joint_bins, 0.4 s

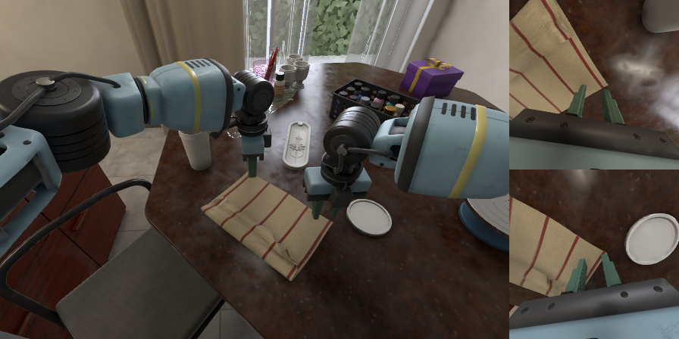R joints 125 20 -103 89 -87 78 52, 537 -71 40, 1 -1 -100, 28 -96 1, 28. L joints 124 13 -107 58 102 -79 150, 641 115 39, -2 0 -100, 96 28 -1, 29. Torso joints 347. Base. Head 12 45. Camera 214 17 471, 69 15 -71, 21 -98 0

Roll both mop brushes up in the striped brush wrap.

124 127 126 126 125 125 127 66 124 126 128 124 126 130 127 67 128 128 128 128 128 128
